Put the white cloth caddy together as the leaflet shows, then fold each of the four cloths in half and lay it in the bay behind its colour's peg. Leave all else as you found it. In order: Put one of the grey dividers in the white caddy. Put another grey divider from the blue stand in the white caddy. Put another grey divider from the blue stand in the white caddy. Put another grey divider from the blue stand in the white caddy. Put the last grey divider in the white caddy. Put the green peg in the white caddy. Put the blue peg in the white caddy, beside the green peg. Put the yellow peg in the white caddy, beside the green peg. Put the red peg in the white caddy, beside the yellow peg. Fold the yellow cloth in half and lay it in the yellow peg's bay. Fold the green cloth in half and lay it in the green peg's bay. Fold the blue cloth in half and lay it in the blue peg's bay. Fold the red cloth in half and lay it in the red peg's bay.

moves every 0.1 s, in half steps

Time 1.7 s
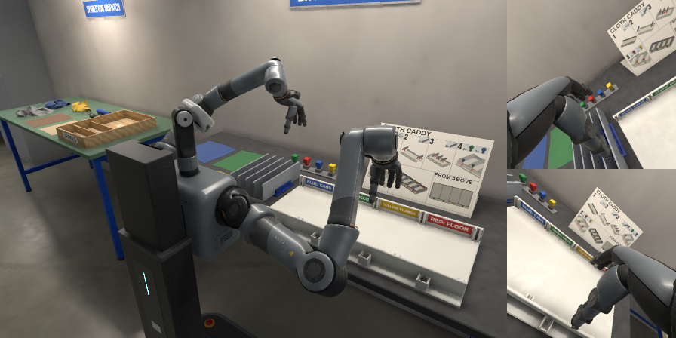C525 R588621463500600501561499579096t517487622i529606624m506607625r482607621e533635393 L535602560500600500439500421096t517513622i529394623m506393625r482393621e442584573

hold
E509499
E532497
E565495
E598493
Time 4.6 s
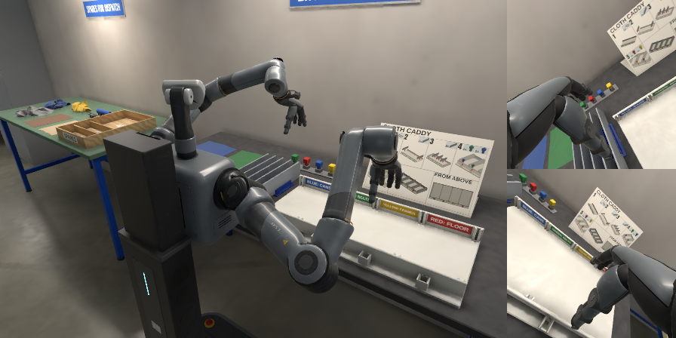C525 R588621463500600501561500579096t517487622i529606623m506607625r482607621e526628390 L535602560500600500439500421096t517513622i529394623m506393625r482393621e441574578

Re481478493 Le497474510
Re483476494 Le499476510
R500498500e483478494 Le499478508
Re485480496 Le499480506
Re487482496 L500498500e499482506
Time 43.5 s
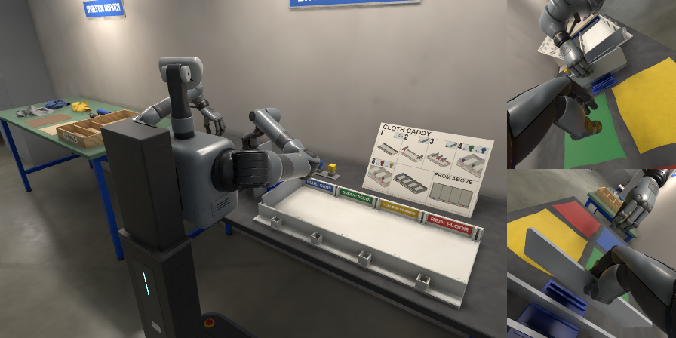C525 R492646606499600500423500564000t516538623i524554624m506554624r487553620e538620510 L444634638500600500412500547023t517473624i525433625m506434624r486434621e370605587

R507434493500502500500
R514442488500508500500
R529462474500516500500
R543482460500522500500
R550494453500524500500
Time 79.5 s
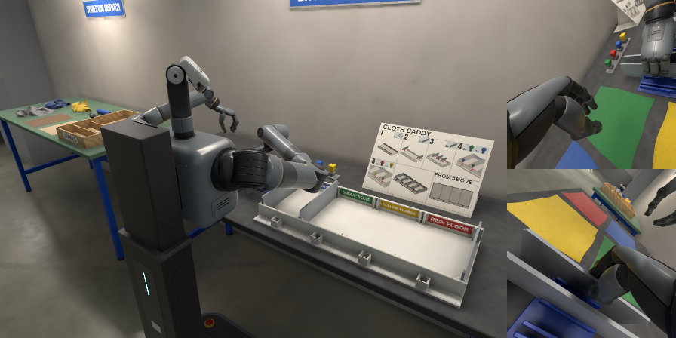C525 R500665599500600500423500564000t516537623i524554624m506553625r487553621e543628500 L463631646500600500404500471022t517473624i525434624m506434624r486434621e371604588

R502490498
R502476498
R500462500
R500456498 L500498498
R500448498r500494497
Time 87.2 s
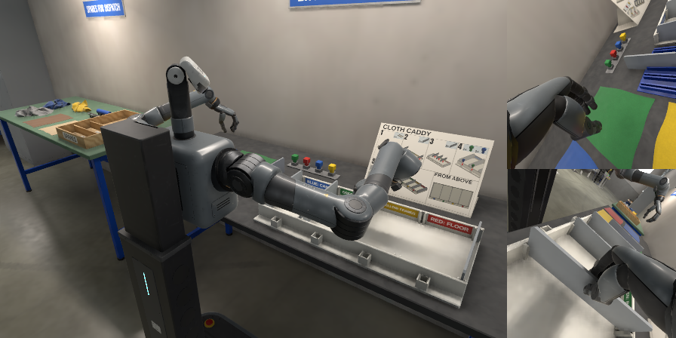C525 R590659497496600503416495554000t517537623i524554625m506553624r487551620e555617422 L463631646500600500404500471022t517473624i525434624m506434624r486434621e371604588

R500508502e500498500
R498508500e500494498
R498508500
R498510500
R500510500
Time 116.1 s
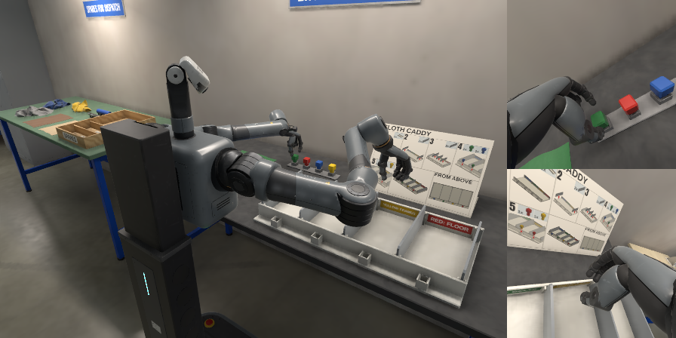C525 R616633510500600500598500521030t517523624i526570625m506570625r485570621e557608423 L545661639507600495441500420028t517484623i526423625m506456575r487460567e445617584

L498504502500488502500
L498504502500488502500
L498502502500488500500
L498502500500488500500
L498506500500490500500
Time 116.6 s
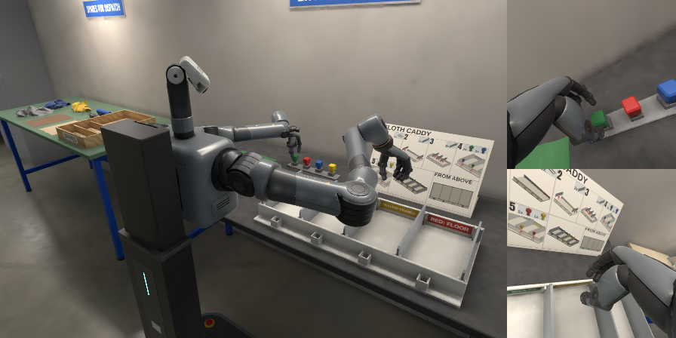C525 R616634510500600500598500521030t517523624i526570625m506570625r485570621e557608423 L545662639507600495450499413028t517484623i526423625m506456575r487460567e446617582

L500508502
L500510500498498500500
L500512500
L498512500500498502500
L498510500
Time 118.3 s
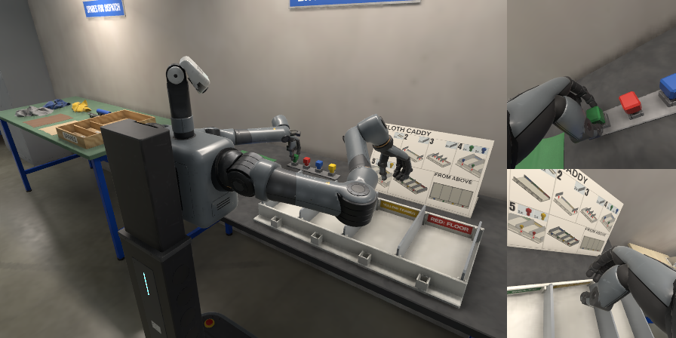C525 R616634510500600500598500521030t517523624i526570625m506570625r485570621e557608423 L545667640506600495452498412018t517478623i526431625m506456575r487460567e448619581

Lt500496500i500505500
Lt500496500i500505500
Lt500496500i500505500
Lt500496499i499505498r500500499
Lt501489497i499511496m500500497r500500497
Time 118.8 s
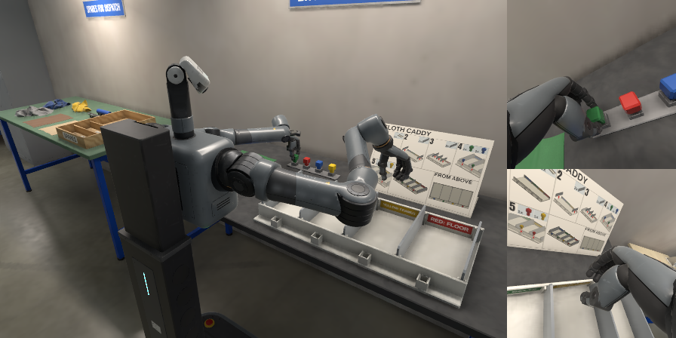C525 R616634510500600500598500521030t517523624i526570625m506570625r485570621e557608423 L545667640506600495452498412013t517475624i525435625m506456575r487460567e448619581

Lt502482495i499517494
Lm500500497r500500497
Lt503482495i499517494m500500497r500500497
Lm500500497r500500497
Lm500500497r500500497
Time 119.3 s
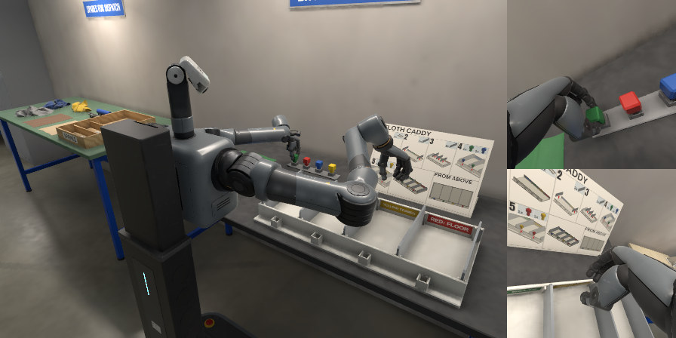C525 R617634510500600500598500521030t517523624i526570625m506570625r485570621e557608423 L545667640506600495452498412011t515474623i525436625m506456570r487460562e448619581

hold
Lm500500497r500500497
hold
Lt505483496m500500497r500499498
hold
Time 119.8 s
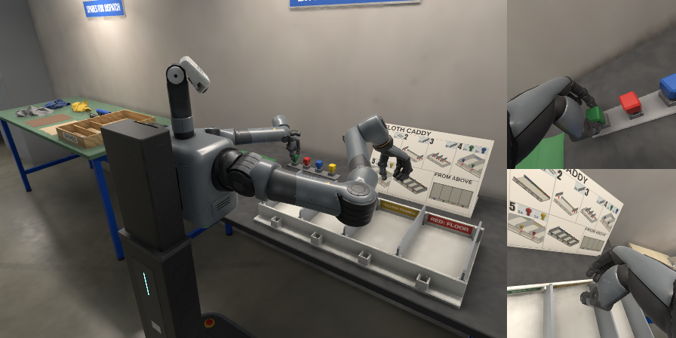C525 R617634510500600500598500521030t517523624i526570625m506570625r485570621e557608423 L545667640506600495452498412011t516474623i525436625m506456565r487459558e448619581

hold
Lt504482495m500499499r500499499
hold
hold
L500486500
L500472500
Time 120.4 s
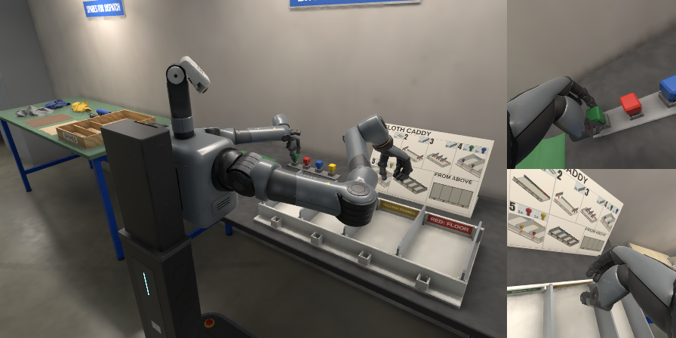C525 R617634510500600500598500521030t517523624i526570625m506570625r485570621e557608423 L545665640506600495452498412012t516474623i525436625m506455564r487458557e447618581

L498462500
L498456498
L501448496500502500500
L500444490500504500500e489476514
L501452472500508500500
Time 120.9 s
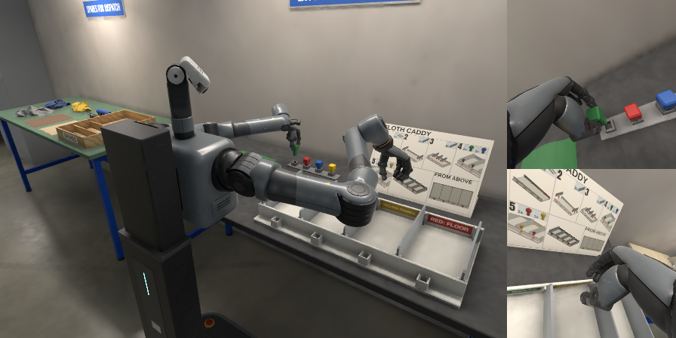C525 R617634510500600500598500521030t517523624i526570625m506570625r485570621e557608423 L545652638507600495451499413012t516474623i525436625m506455564r487458557e446614584

L503464452500516500500
L504474434500522500500
L504482423498524500500
L504486419498526500500
L504486419500526500500
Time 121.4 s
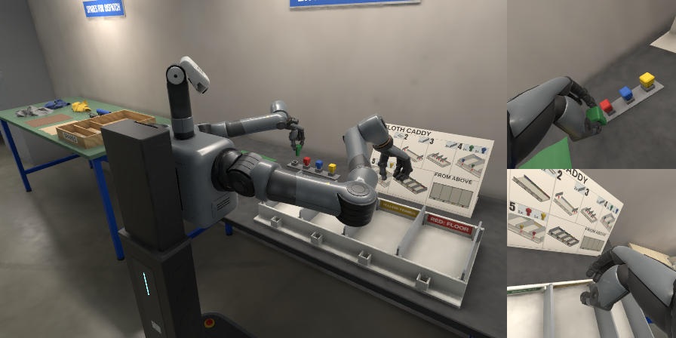C525 R616634510500600500598500521030t517523624i526570625m506570625r485570621e557608423 L546646618506600494433499426012t516474623i525436625m506455564r487458557e439616587

L505486418500526500500
L505488418498526502500e491504503
L505486418498526502500e495498503
Re499492496 L505486418498526500500
L505486418498526500500
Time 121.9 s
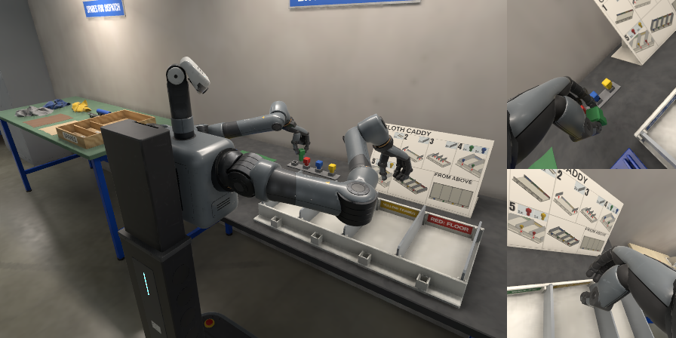C525 R617634510500600500598500521030t517523624i526570625m506570625r485570621e557607423 L547643595504600492417499444012t516474623i525436625m506455564r487458557e436617588

L504486419500526500500
L505486418500526500500
L505488418500526502500
L504488419498526502500
L504488419498526500500
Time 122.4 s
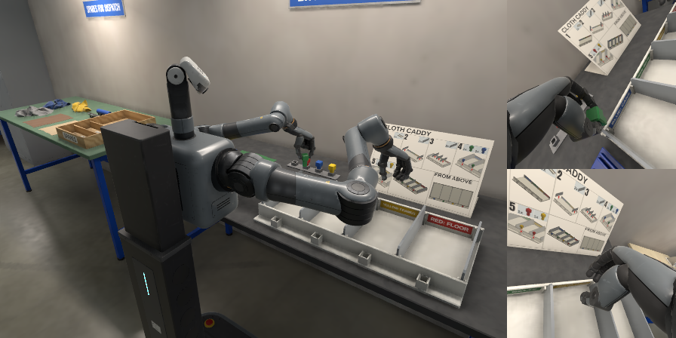C525 R617634510500600500598500521030t517523624i526570625m506570625r485570621e557607423 L548639572502600491406499467012t516474623i525436625m506455564r487458557e439618586

L503492417500524500500
L499498416500522500500
L499500416500522500500e514502490
L498500418500520500500e516498491
L499500416498520500500
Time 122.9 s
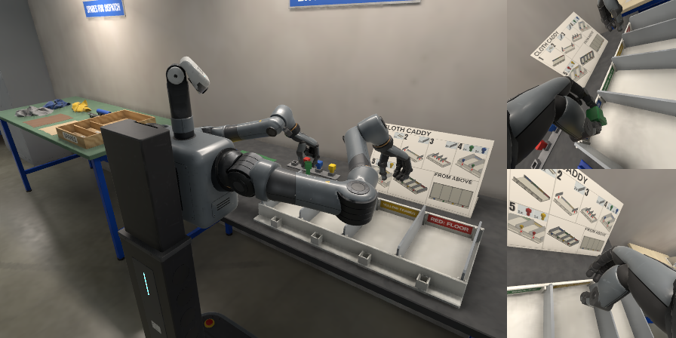C525 R616634510500600500598500521030t517523624i526570625m506570625r485570621e557607423 L548639549500600492401499487012t516474623i525436625m506455564r487458557e443618584

L499502416498520500500
L499500416500522500500
L498500418500522500500
L497500416500520500500t505482495r500499499
L497500416500520500500
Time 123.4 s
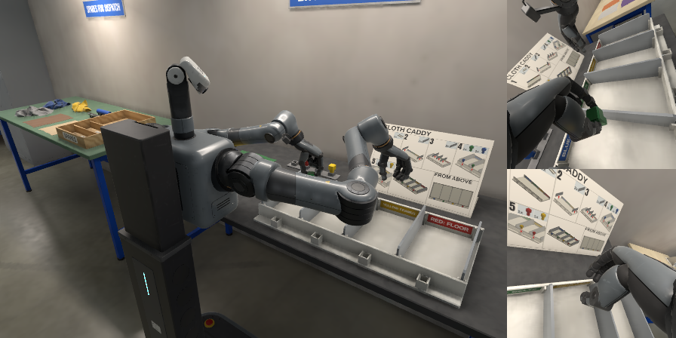C525 R617634510500600500598500521030t517523624i526570625m506570625r485570621e557607423 L548639526498600492400499507012t517474623i525436625m506455564r486457556e450619579

L499500416500522500500
L499500416500522500500e530478481
L498502418498520500500e529462487
L496502418498520500500
L496500418500520500500
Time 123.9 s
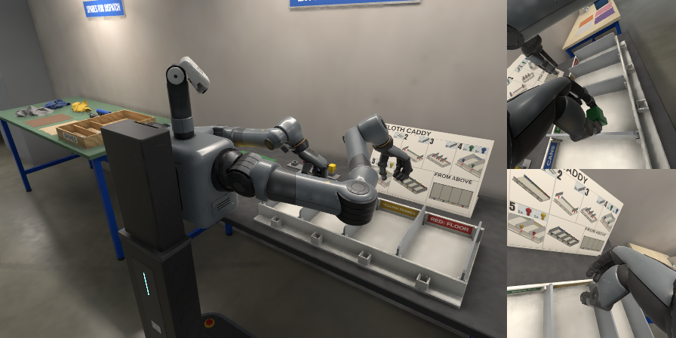C525 R616634510500600500598500521030t517523624i526570625m506570625r485570621e557607423 L547639503496600492404499527012t517474623i525436625m506455564r486457556e459614573

L499498416500520500500
L499500416498520500500
L498504418498520500500
L499512429500518500500
L498520443500516500500e519488475
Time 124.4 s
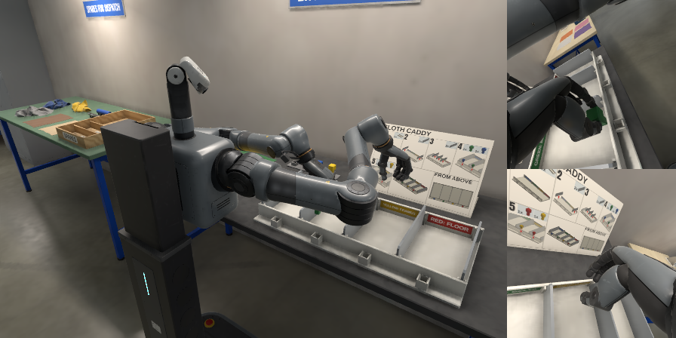C525 R617634510500600500598500521030t517523624i526570625m506570625r485570621e557607423 L547641481494600493410498544012t517474623i525436625m506455564r486457556e467613562

L498534463498510500500e510482492
L499548484
L499550496
L498546500500500498500
L500538500
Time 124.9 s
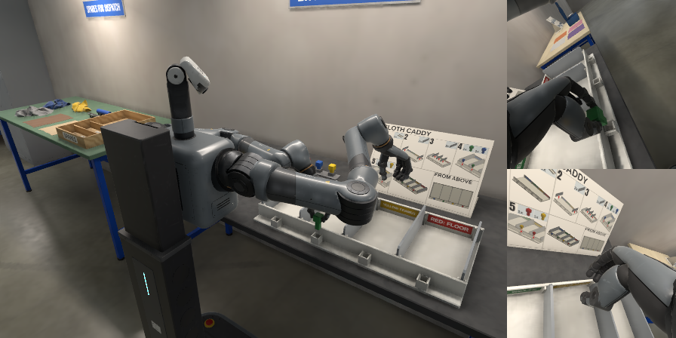C525 R617633510500600500598500521030t517523624i526570625m506570625r485570621e557607423 L547653478495600493412499547012t517474623i525436625m506455564r486457556e468614560

L500530500
L498518500
hold
hold
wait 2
L500502502
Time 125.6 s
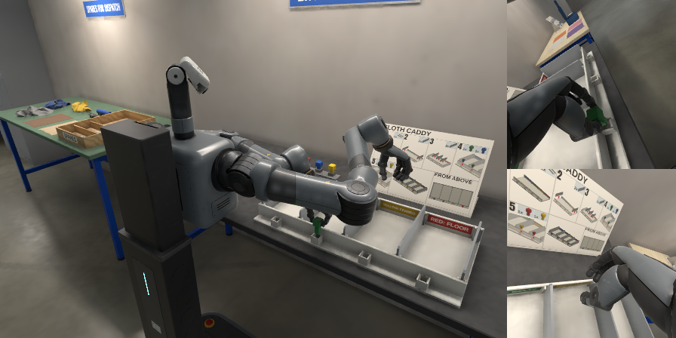C525 R617634510500600500598500521030t517523624i526570625m506570625r485570621e557607423 L547657478495600493412499547012t517474623i525436625m506455564r486457556e467616560

L498504502500498500500
L496506501500496500500
L496506501
L498508502500498500500
L500508502
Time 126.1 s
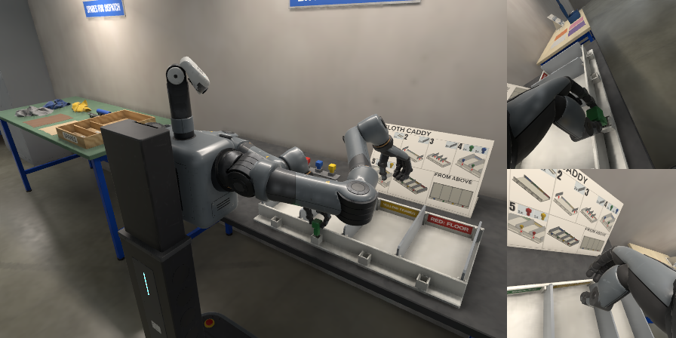C525 R616633510500600500598500521030t517523624i526570625m506570625r485570621e557607423 L546659478495600493411499545012t517474623i525436625m506455564r486457556e467617561

L500508502
L500510500
L500510500
L500510500
L500510500
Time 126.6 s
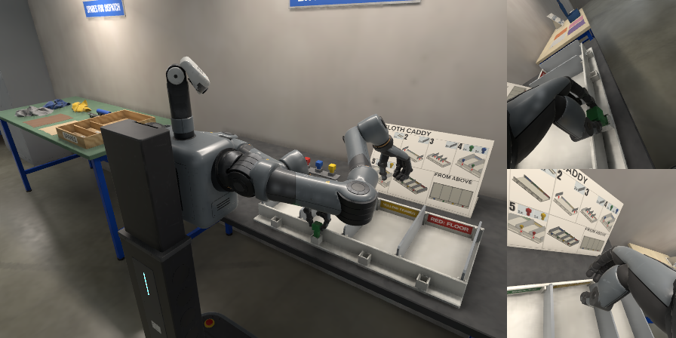C525 R617634510500600500598500521030t517523624i526570625m506570625r485570621e557607423 L546662479495600493411499545012t517474623i525436625m506455564r486457556e466618561

L498510500
L498510500
L500510500
L500510500
L500508500
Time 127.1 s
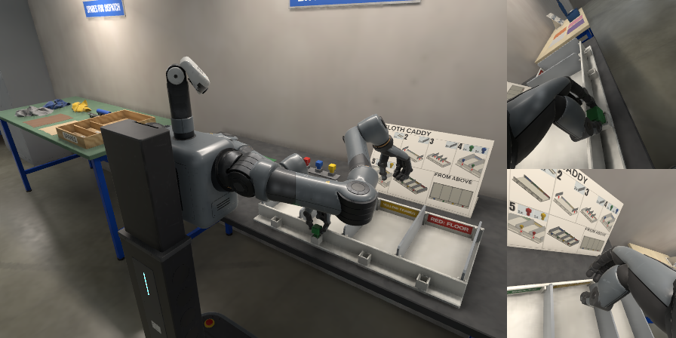C525 R617634510500600500598500521030t517523624i526570625m506570625r485570621e557607423 L546664478495600493411499545012t517474623i525436625m506455564r486457556e466620560

L500508500
L498510500e502494500
L498512500e504486503
L500510500e504486503
R500500500 L500510502e504486503
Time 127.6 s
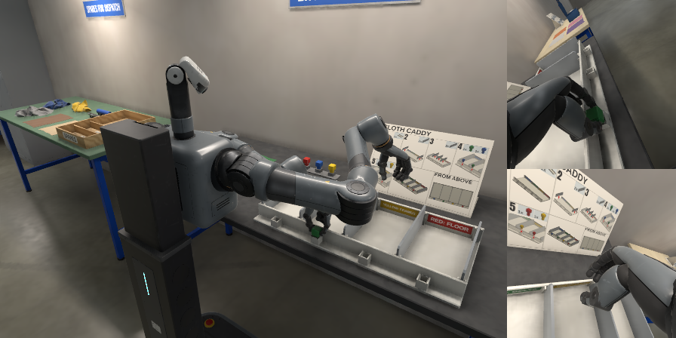C525 R616633510500600500598500521030t517523624i526570625m506570625r485570621e557607423 L546666478496600493411499545012t517474623i525436625m506455564r486457556e467617561

L500500500e498506500
hold
hold
hold
Lt503482495
hold
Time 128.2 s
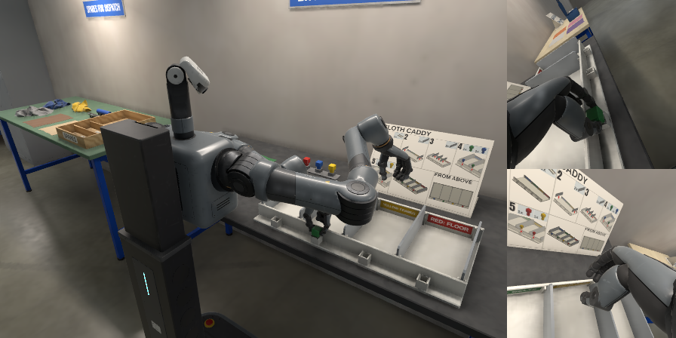C525 R616633510500600500598500521030t517523624i526570625m506570625r485570621e557607423 L546666478495600493411499545012t517474623i525436625m506455564r486457556e466618561

L500502502
L500504502
L500506502
L500510502
L500512502
L500514502
L500516502
L500518502
L500520502
hold
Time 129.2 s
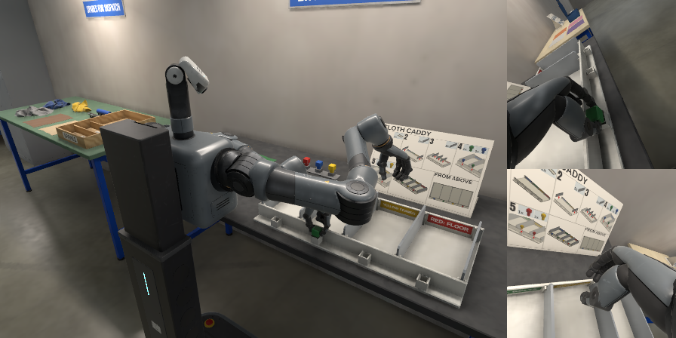C525 R616633510500600500598500521030t517523624i526570625m506570625r485570621e557607423 L546667478496600492411500545011t517473623i525436624m506455564r486457556e466619560

Lt502483495
hold
L500518502
L500516502
L500514502
L500510502
L500508502
L500504502
L500502502
L500498502
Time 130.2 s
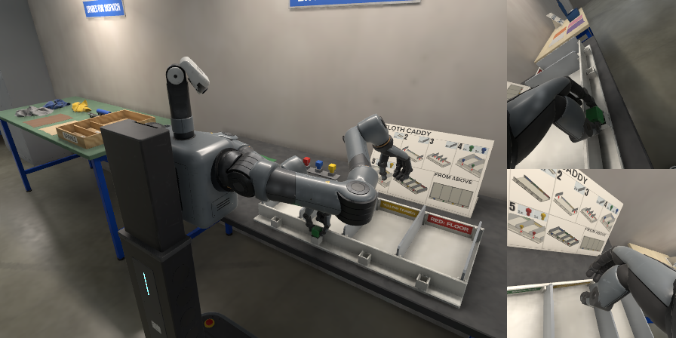C525 R617633510500600500598500521030t517523624i526570625m506570625r485570621e557607423 L546666478495600493411499545011t516474623i525436624m506455564r486457556e466619560

L500496502
L500496502
hold
hold
hold
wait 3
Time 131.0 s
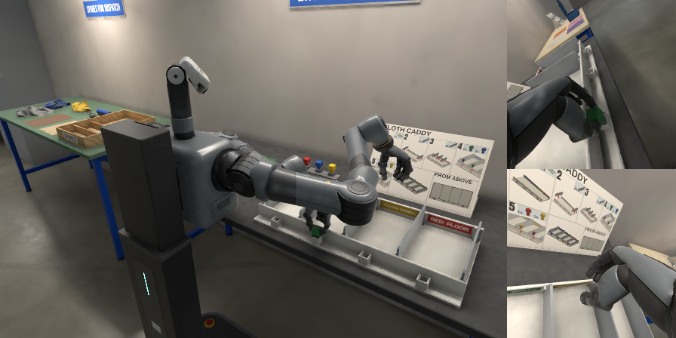C525 R617633510500600500598500521030t517523624i526570625m506570625r485570621e557607423 L546666478495600493411499545012t515474623i525436624m506455564r486457556e466618561

L500502500
L500504500
L498504502
Lt505482496
hold
